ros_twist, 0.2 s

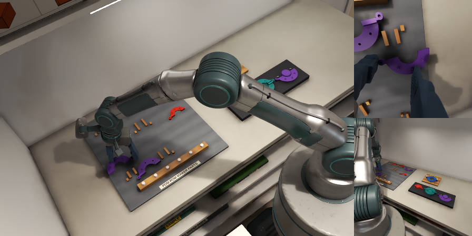R 574 483 48, 10 19 -98, 49 85 21, 70. Base. Camera -142 602 1074, 54 -30 -78, -60 -79 -11

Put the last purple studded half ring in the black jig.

twist: {linear: {x: -0.010, y: -0.101, z: 0.087}, angular: {x: 0.00, y: 0.00, z: 0.00}}
gripper: {position: 0.066}
cmd_vel: {linear: {x: 0.000, y: 0.000}, angular: {z: 0.00}}
